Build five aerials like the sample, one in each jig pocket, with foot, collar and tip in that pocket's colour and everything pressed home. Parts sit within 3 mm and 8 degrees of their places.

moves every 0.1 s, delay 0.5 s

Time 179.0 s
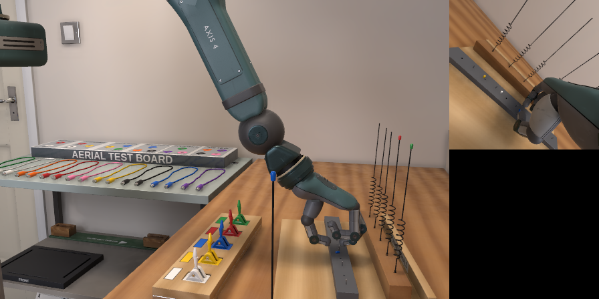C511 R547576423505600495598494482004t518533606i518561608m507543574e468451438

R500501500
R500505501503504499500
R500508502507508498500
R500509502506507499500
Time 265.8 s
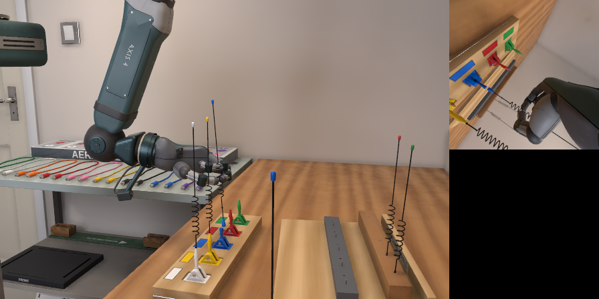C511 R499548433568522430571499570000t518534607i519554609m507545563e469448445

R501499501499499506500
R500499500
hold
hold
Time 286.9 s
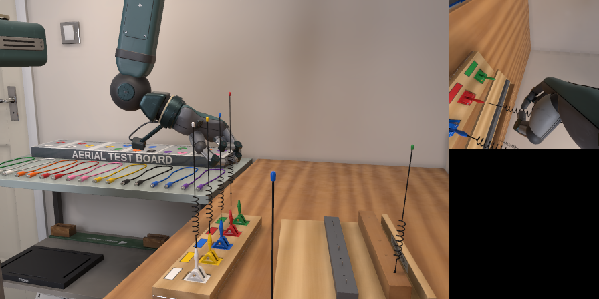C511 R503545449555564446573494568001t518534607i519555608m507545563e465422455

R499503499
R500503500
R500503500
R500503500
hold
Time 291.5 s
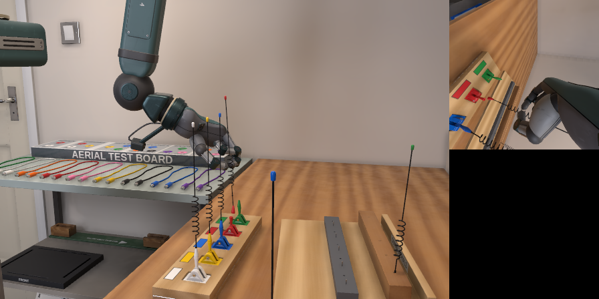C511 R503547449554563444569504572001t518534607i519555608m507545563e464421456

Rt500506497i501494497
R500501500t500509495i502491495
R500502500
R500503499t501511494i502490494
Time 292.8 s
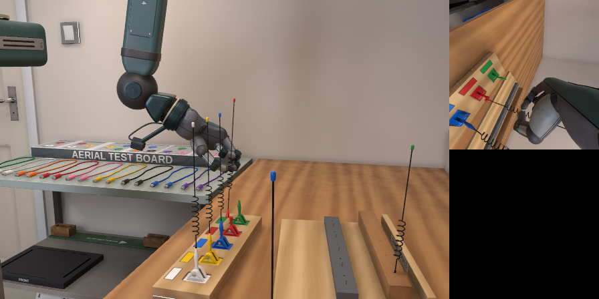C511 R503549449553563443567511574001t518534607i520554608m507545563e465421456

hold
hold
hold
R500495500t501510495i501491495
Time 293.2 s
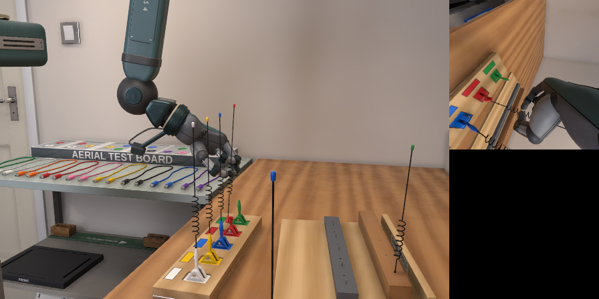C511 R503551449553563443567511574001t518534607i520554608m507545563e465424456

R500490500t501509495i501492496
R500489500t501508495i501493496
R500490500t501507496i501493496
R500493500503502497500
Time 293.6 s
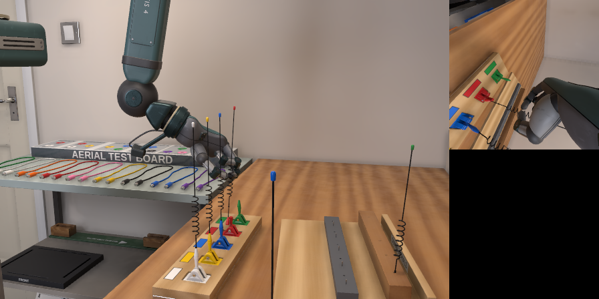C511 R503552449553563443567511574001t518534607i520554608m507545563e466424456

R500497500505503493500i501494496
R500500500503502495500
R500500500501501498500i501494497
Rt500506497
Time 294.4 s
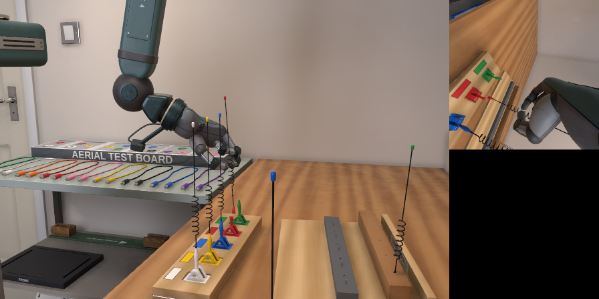C511 R503547449555562444569503572001t519533607i519554608m507545563e465422456

R500500500496497505500
hold
hold
hold
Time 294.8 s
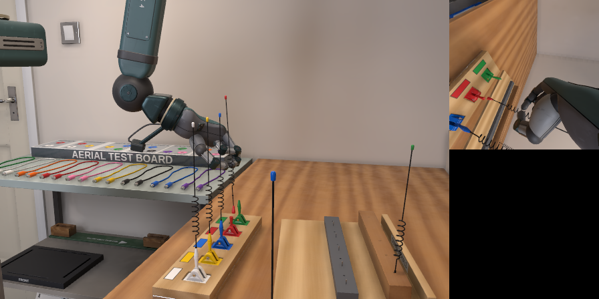C511 R503547449555562444568505573001t519533607i519554609m507545563e465422456

Rt500507496i502493496
R500501500t500510494i502490494
R500502500t500511494
R500503501i501489493
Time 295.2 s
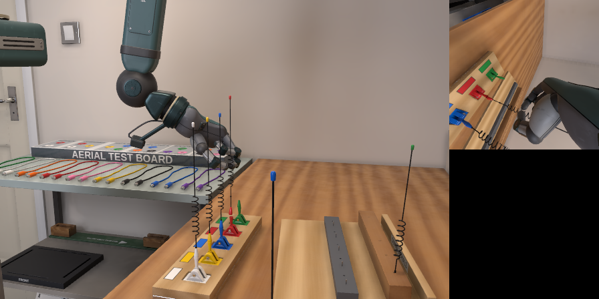C511 R503547449554562443566511574001t519533607i519554609m507545563e464420456

R500503501
R500503500
R500504500
R500505500
R500506500
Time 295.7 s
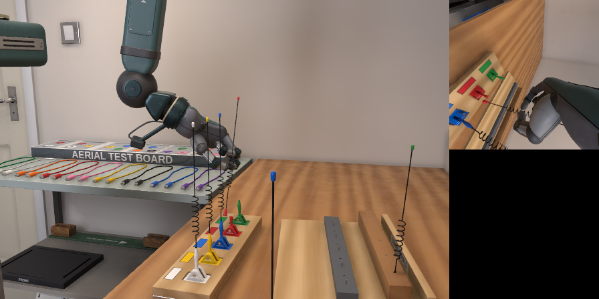C511 R503548449554562443566510574001t518534607i520554609m507545563e464421456

R500506500
R500505500
R499503500
hold
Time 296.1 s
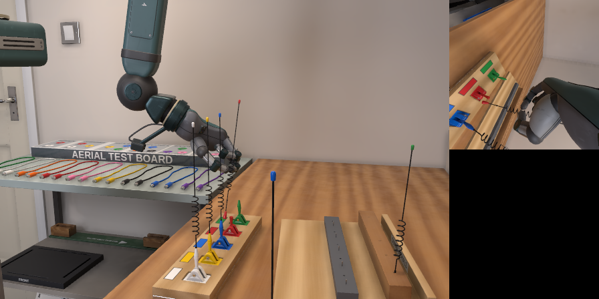C511 R503549449554562443566511574001t518534607i520554609m507545563e465422456

hold
hold
R500496500t501510495i500491494
R500492500t501509496i500491495
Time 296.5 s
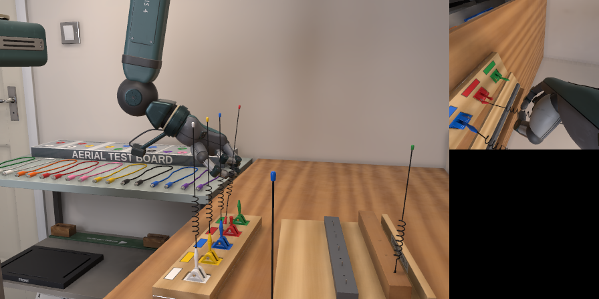C511 R503551449554562443566510574001t518534607i520554609m507545563e466425456

R500490500i502492495
R500491500501500499500t501508496
R500493500503502497500i501493496
R500495500505504494500
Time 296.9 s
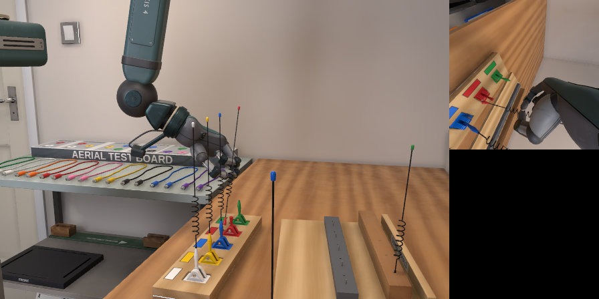C511 R503551449554562443566510574001t518533607i519554609m507545563e465424456

R500498499507505491500t501507496
R499499499508505491500i501494496
R499500499505503494500
hold
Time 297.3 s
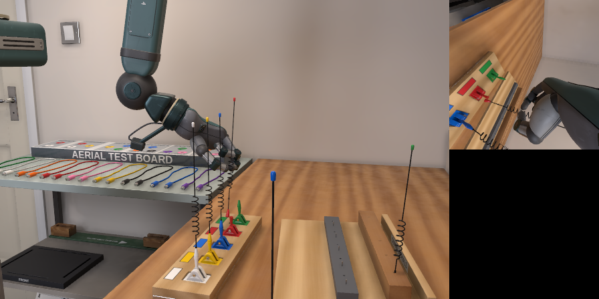C511 R503547449554562444567508573001t518533608i519554609m507545563e464421456

Ri501494497
R500500500
hold
R500500500497498503500
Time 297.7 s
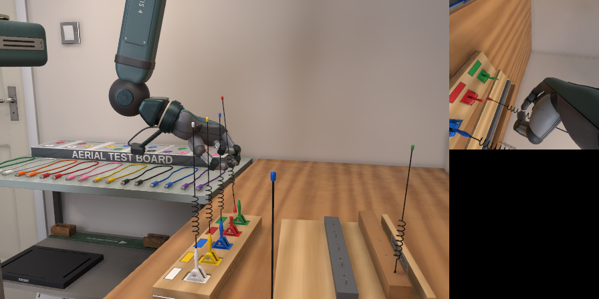C511 R503546449558561446572493569001t518533608i519554609m507545563e466425455

R501500501493496507500
R501500501492495508500
R500501501493495508500
R500500501496497505500
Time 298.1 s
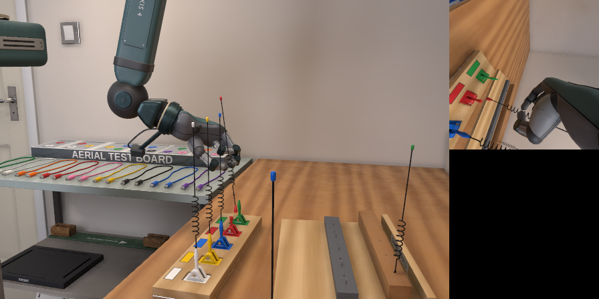C511 R503547449558561446572494569001t518533607i519554609m507545563e466426455

hold
hold
hold
R500500500501501499500
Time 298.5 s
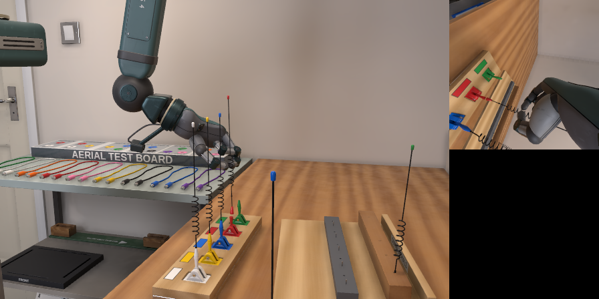C511 R503547449555561443567508574001t518533607i519554609m507545563e464421456

R500500500502502498500
hold
R500500500501501499500
hold
R499500500500500500500
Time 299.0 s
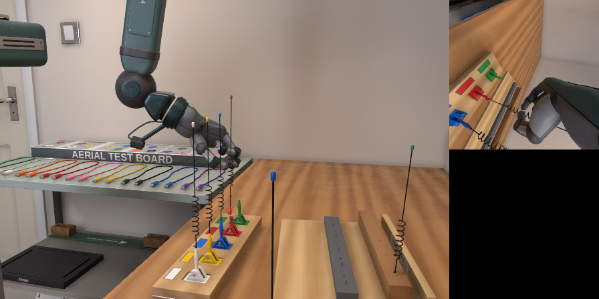C511 R503547449555562443567508574001t518533607i519554609m507545563e464421456

Rt500508496i501493495
R500500500t501511494i502490493
R501501500
R500502500t501512494
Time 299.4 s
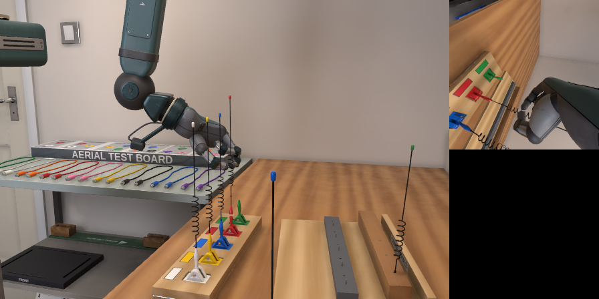C511 R503547449555562444568506573001t518533607i519554609m507545563e464421456

R500503500i499490494
R500503500
R500503500
R500504500
R500505500
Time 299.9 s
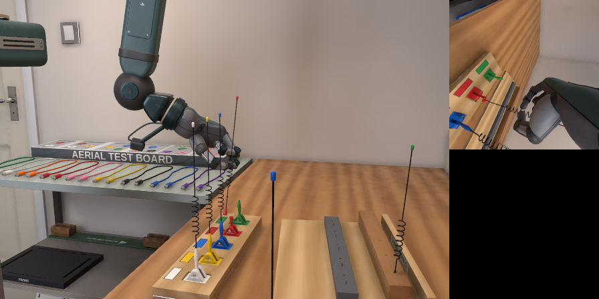C511 R503547449555562444568506573001t518534607i522553608m507545563e465422456

R500506500
R500505500
R500504500
R500503500
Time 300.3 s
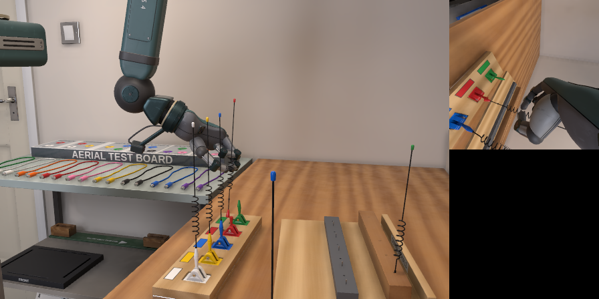C511 R503548449555562444568506573001t517534608i519554609m507545563e465423456

hold
hold
hold
R499496500t502510494i501491494
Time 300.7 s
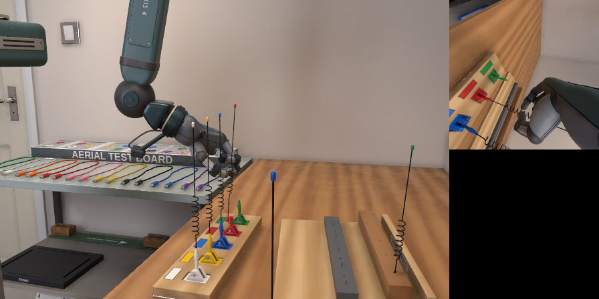C511 R503551449555562444568506573001t517534608i519554609m507545563e466426456

R500492500i501492495
R500490500t502509495i501493496
R500490500
R499493500500500496500t501508495
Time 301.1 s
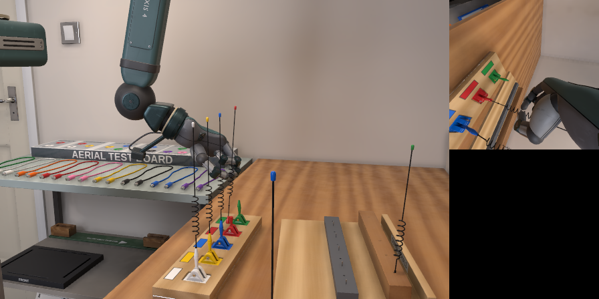C511 R503551449555562444568506573001t517533608i519554609m507545563e466426456

R499496500499500493500t501508496
R500499500499500495500i501494496
R500500500t500507496
R500500500500500499500
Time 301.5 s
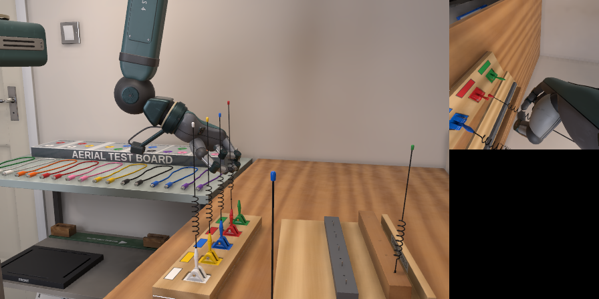C511 R503548449555562444568506573001t518533608i519554609m507545563e465422456

hold
Ri501494497
hold
hold
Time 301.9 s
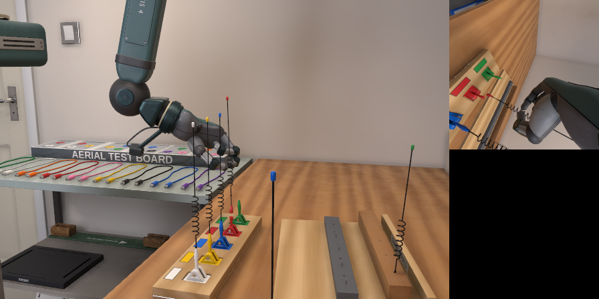C511 R503547449559558444568502573001t519533608i519554609m507545563e466425456

hold
hold
R500500500494497501500
R500500500490494501500
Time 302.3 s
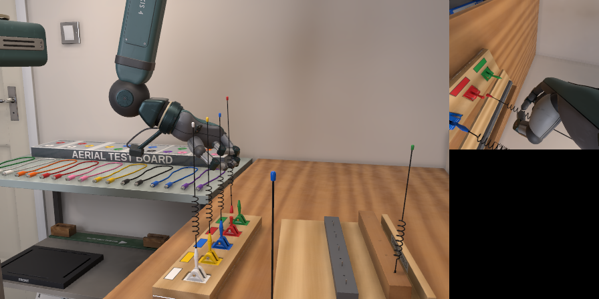C511 R503547449559557444568502573001t519533608i519554609m507545563e466425456

R500500501492495501500
hold
R500500500
hold
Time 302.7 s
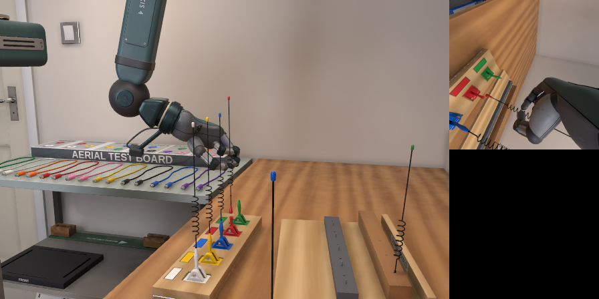C511 R503546449561555442565506575001t519533607i519554609m507545563e466425456

Rt500508496i502493496
R500501500t500511494i502490494
R500502501t500512494i502490493
R500502501i501489493
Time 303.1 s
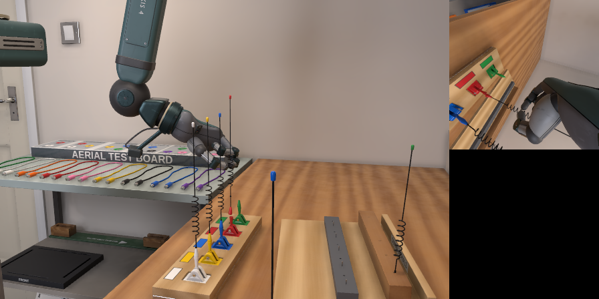C511 R503546449562552442563510577001t519533607i519554609m507545563e466425456

R500502501
R500502500
R500503500
R500504500
R500505500
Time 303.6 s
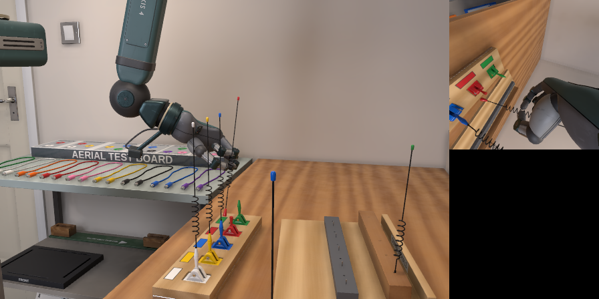C511 R503547449562552442563510577001t518533608i519554609m507545563e466425456

R500506500
R500506500
R500505501
R500503501
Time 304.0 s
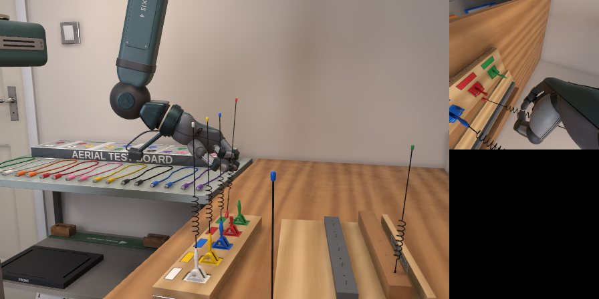C511 R503548449562552442563510577001t518533608i519554609m507545563e466427456

hold
R500500500
hold
hold
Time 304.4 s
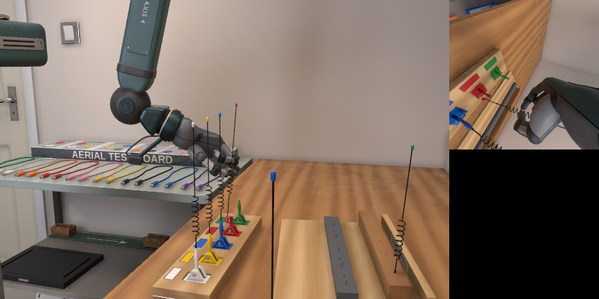C511 R503551449562552442563510577001t518533608i519554609m507545563e467430456

R500496500t501511494i501491494
R500493500t501510495
R500491500t502509495i502492495
R499491500
R500493500502502498500t501508496i501493496
R500495499505503496500
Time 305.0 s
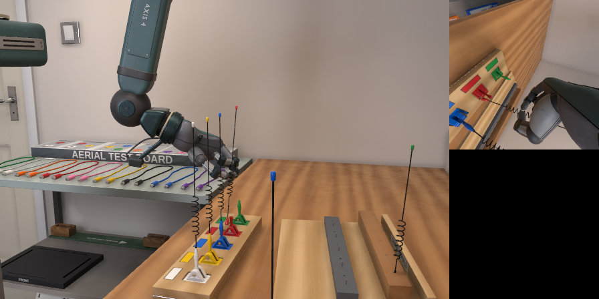C511 R503551449562552442563510577001t518533608i519554609m507545563e467429457

R500497499507505494500
R499499499509505493500i501494496
R499500499506503495500t500507496
hold
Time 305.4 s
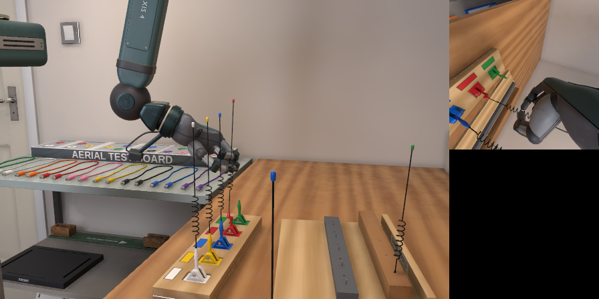C511 R503547449562552442563510577001t519533608i520554609m507545563e466426456

hold
R500500500497498502500
R501500500494497505500
R501500500493496506500
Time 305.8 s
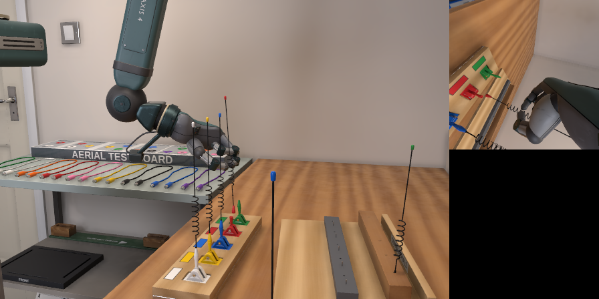C511 R503546449563553444568495573001t518533608i519554609m507545563e467429456

R500500500494497505500
R499500501497498503500
hold
R500500500
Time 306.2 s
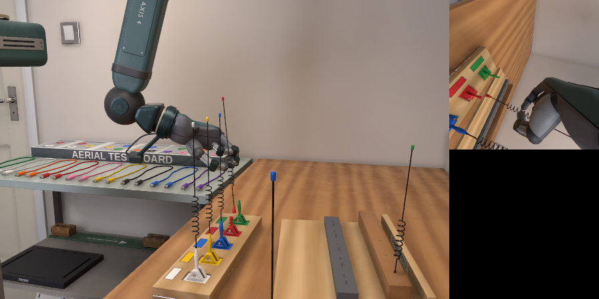C511 R503546449563553443567499574001t518533608i519554609m507545563e467428456

hold
hold
hold
R500501500t500510495i502492495
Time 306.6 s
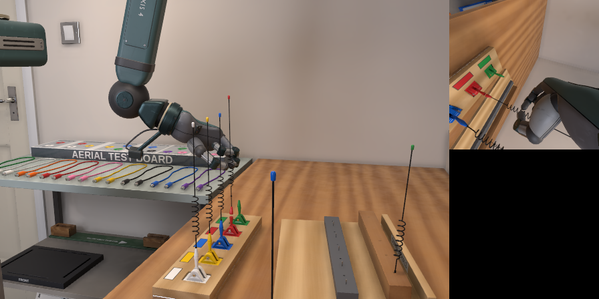C511 R503546449562553442564508576001t518533608i519554609m507545563e466425456

R500502500t500512494i502490494
R500502500
R500502500
R500502500i500489493
R500503500
R500504500
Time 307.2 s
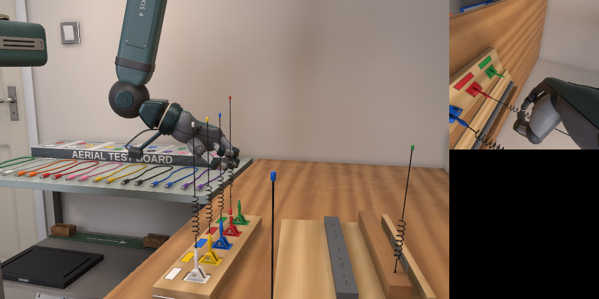C511 R503547449562553442564508576001t518534608i520554609m507545563e466426456

R500505500
R500506500
R500506500
R500504500t503512493i502490493
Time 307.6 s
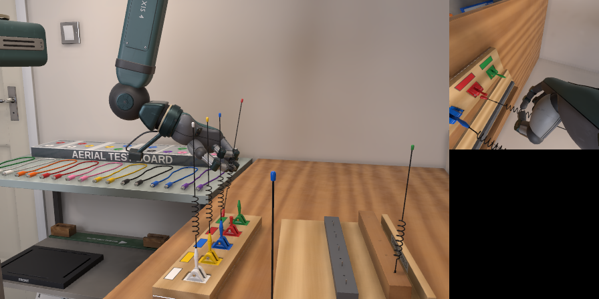C511 R503548449562553442564508576001t516534608i519554609m507545563e466427456

R500503500
hold
hold
hold
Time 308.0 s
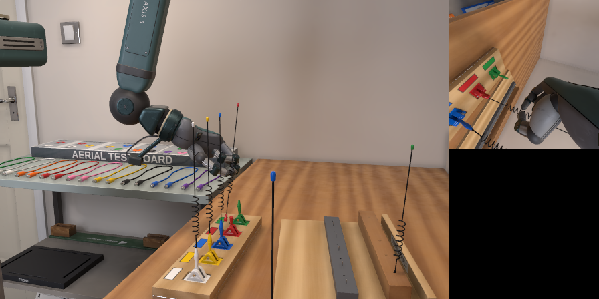C511 R503551449562553442564508576001t516533608i519554609m507545563e467430456

R500495500
R500491500t502510494i500492495
R499490500t502509495
R499491500i499493496
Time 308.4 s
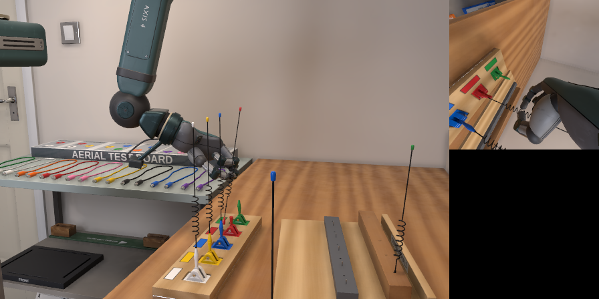C511 R503551449562553442564508576001t518534608i521554608m507545563e468430456

R500493500500500497500t501508496
R500495500501501493500
R500498499502501490500i500494497
R500500499502501489500t501508496i501494497
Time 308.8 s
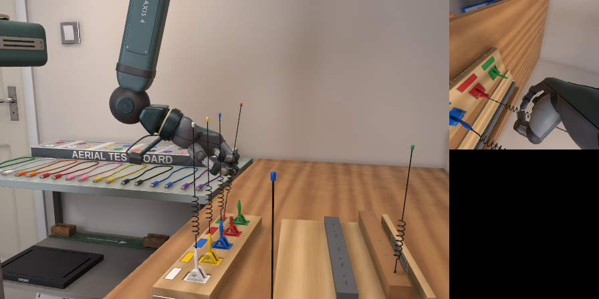C511 R503548449562553442564508576001t518534608i522554608m507545563e467427456

R499501499502501493500
hold
R500500500
Rt501507496
